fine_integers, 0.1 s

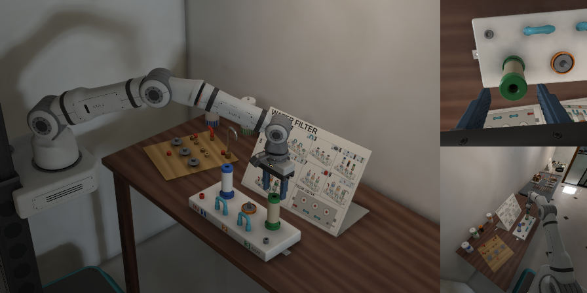R 531 -560 180, -1 0 -100, -10 100 0, 60. Base. Camera -561 -1768 1375, 50 68 -54, 81 -59 0
53131,-56034,17972,1494,-31303,-50,6014,0,0,0

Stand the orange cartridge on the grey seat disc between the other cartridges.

53715,-54110,21270,1506,-31305,-50,6014,0,0,0
